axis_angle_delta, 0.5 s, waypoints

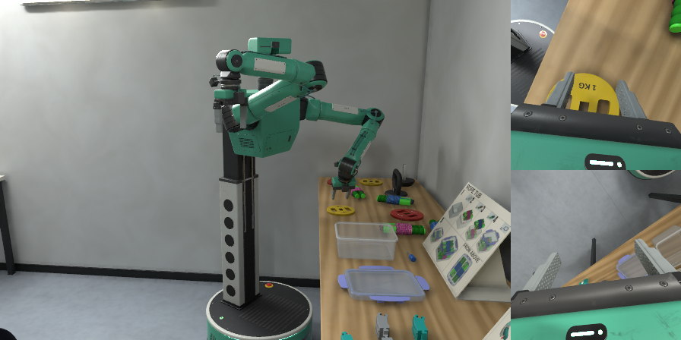R 348 -584 514, 0 0 -100, 0 100 0, 110. L 333 252 64, -34 36 -87, 71 70 1, 63. Base. Camera 1258 -1626 692, -60 77 -23, 79 61 -2

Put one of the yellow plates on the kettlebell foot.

right position: 0.0 0.0 0.0; rotation: -0.05 -0.99 0.10 0.1
left position: 2.4 -3.9 0.2; rotation: 0.03 0.06 -1.00 1.0
base: 0.0 0.0 0.0
